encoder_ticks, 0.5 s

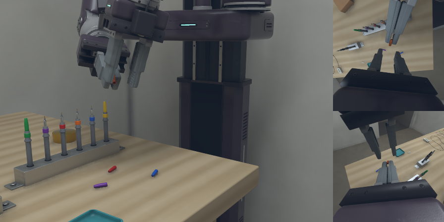R joints -24 20 80 58 144 46 1, 497 109 163, 56 71 -43, 83 -52 21, 6. L joints 2 30 34 79 27 32 34, 519 153 174, 14 -24 -96, -84 49 -24, 34. Torso joints 805. Camera 982 553 251, -81 -54 -22, -55 83 -1
1774,2274,2956,2706,3683,2568,2057,6,2075,2386,2436,2949,2357,2417,2436,34,805

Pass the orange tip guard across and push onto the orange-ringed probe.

1877,2378,2743,2765,3249,2535,2418,0,2063,2353,2505,3019,2490,2188,2652,34,805
